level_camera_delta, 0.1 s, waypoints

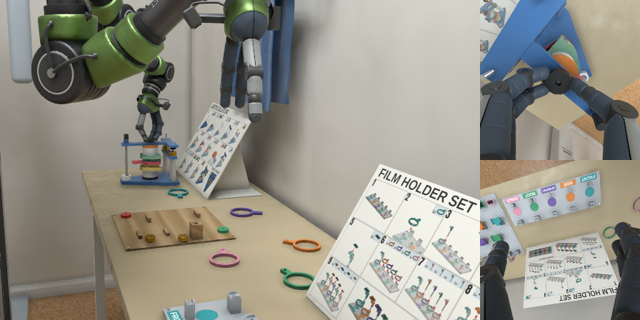R 6 80 722, -1 100 0, -21 -1 98, 126, tips 0 -75 146, 12 74 147, -12 74 147. L -307 322 1787, 2 100 2, -51 2 -86, 24, tips 0 20 144, 12 -21 146, -12 -20 146. Base. Camera 481, 1 22 98, 100 -3 0

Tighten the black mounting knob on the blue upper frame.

R500500500500500499500t500500500i500500500m500500500 L498502500500589501486t500478490i500521492m500519493 B500500500
